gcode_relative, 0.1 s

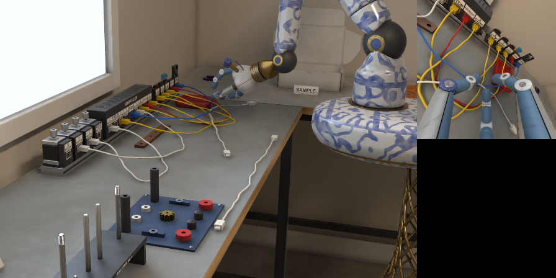R 540 -104 86, 84 -24 -49, -13 -96 25, 25, tips 0 -21 147, 18 10 146, -18 10 147. Base. Camera 69 1689 527, 25 -92 -31, -96 -27 2

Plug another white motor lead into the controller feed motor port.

G91 G1 X-2.3 Y-7.6 Z1.2 A-0.7 B0.1 C-4.1 S25.2
